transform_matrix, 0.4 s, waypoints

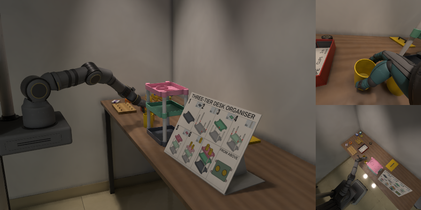R 692 242 56, 40 41 -82, 72 -70 0, 62, tips 13 2 105, 18 77 106, 3 77 105. Base. Camera -29 -1384 580, 42 87 -26, 90 -43 -2
matrix: 0.574 0.715 0.398 0.692 0.589 -0.699 0.405 0.242 0.568 0.002 -0.823 0.056; gripper: 0.062; thumb: 0.013 0.002 0.105; index: 0.018 0.077 0.106; middle: 0.003 0.077 0.105
base: 0.000 0.000 0.000

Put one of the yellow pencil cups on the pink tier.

gripper: 0.052; thumb: 0.013 0.007 0.105; index: 0.018 0.073 0.106; middle: 0.003 0.069 0.105
